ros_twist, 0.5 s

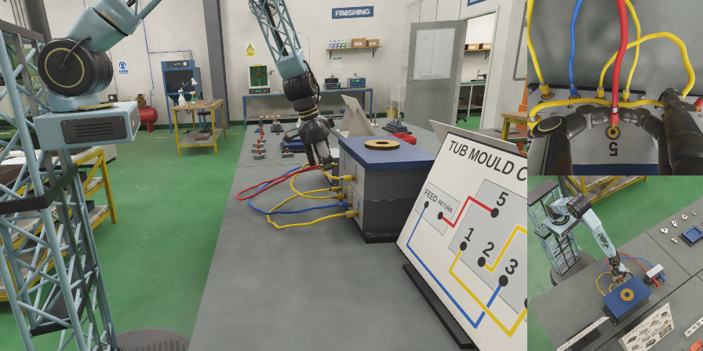R 742 -47 148, 30 -2 -95, 22 97 5, 9, tips 0 -19 156, 30 91 180, 0 14 159, -30 94 177. Camera 260 -1000 457, 26 92 -30, 96 -29 -5

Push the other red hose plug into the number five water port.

twist: {linear: {x: 0.035, y: -0.008, z: -0.004}, angular: {x: 0.01, y: 0.00, z: -0.01}}
gripper: {position: 0.000}
thumb: {thumb_x: 0.000, thumb_y: 0.000, thumb_z: 0.000}
index: {index_x: 0.000, index_y: 0.000, index_z: 0.000}
middle: {middle_x: 0.000, middle_y: 0.000, middle_z: 0.000}
ring: {ring_x: 0.000, ring_y: 0.000, ring_z: 0.000}
